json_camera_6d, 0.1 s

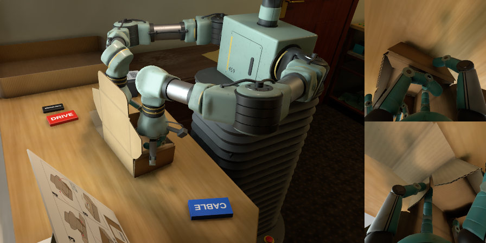R -221 10 1041, -12 85 52, 80 39 -45, 68, tips 0 -6 143, 98 55 127, 1 8 142. L -87 100 903, -7 83 55, 8 56 -83, 51, tips 0 25 139, -18 10 95, -47 -27 147. Base. Camera 1482, 6 -83 -55
{"right": {"position": [-0.221, 0.010, 1.041], "rotation": [0.582, -0.362, 0.728, 0.804, 0.387, -0.451], "gripper": 0.068, "thumb": [0.000, -0.006, 0.143], "index": [0.098, 0.055, 0.127], "middle": [0.001, 0.008, 0.142]}, "left": {"position": [-0.087, 0.100, 0.903], "rotation": [0.994, 0.014, 0.108, 0.082, 0.556, -0.827], "gripper": 0.051, "thumb": [0.000, 0.025, 0.139], "index": [-0.018, 0.010, 0.095], "middle": [-0.047, -0.027, 0.147]}, "base": [0.000, 0.000, 0.000]}

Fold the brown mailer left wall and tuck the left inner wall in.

{"right": {"position": [-0.222, 0.012, 1.042], "rotation": [0.584, -0.359, 0.729, 0.803, 0.391, -0.450], "gripper": 0.070, "thumb": [0.000, 0.008, 0.133], "index": [0.102, 0.058, 0.121], "middle": [0.006, -0.005, 0.135]}, "left": {"position": [-0.087, 0.101, 0.903], "rotation": [0.994, 0.012, 0.108, 0.083, 0.556, -0.827], "gripper": 0.049, "thumb": [0.000, 0.024, 0.138], "index": [-0.018, 0.010, 0.096], "middle": [-0.046, -0.027, 0.147]}, "base": [0.000, 0.000, 0.000]}
